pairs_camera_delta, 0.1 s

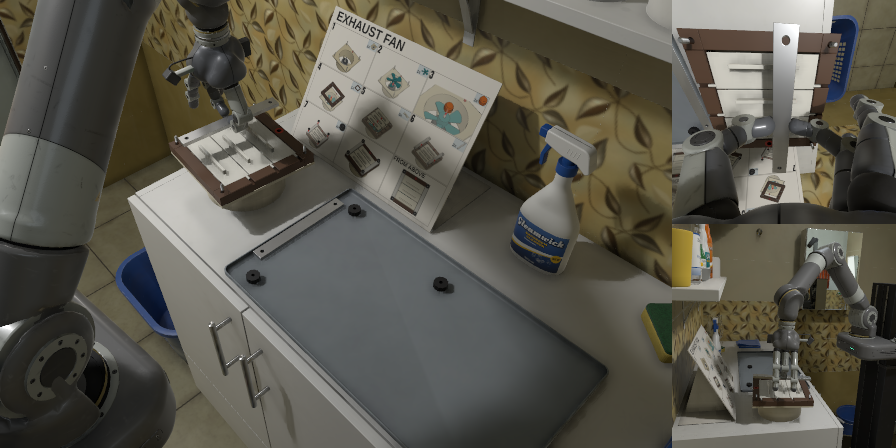R -209 -205 1133, 1 65 76, -58 -61 53, 16, tips 0 -23 158, 30 95 176, 0 16 160, -30 100 175. Camera 809, -2 -70 -71

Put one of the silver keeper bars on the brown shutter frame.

position x=-18 y=-12 z=+25 rotation rx=-1.7 ry=-2.2 rz=-0.3 grip=-15 thumb thumb_x=+0 thumb_y=+6 thumb_z=-3 index index_x=+0 index_y=+1 index_z=+0 middle middle_x=+0 middle_y=-8 middle_z=-4 ring ring_x=+0 ring_y=+0 ring_z=+0
